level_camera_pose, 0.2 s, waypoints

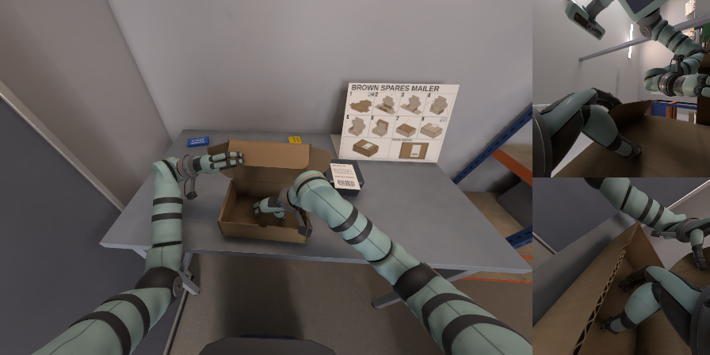R 8 475 294, 2 98 18, -97 -2 24, 59, tips 11 3 104, 17 74 106, 4 75 105. L -81 314 362, 92 18 34, -35 78 53, 62, tips 10 -2 104, 19 -77 105, 3 -76 105. Base. Head 2 35. Camera 490, 0 72 70, 100 1 0
R502619324502598518403498524059t500500500i500500500m500500500 L480578340592518534465578553062t500500500i500500500m500500500 B500500500 E500500

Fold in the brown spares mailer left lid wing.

R502621324502598518403498524058t502501500i501500500 L478574341593521530465574557049t503490501i499507501m500504500
